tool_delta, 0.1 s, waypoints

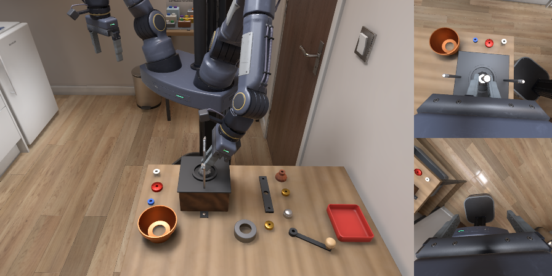R -341 372 971, 0 100 0, -79 0 61, 110. L -1 554 608, -48 88 1, 2 0 100, 18. Base. Camera 1500, 0 61 80, 100 0 0

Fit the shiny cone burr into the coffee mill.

R500500500500500500500 L500500500500500499517 B500500500
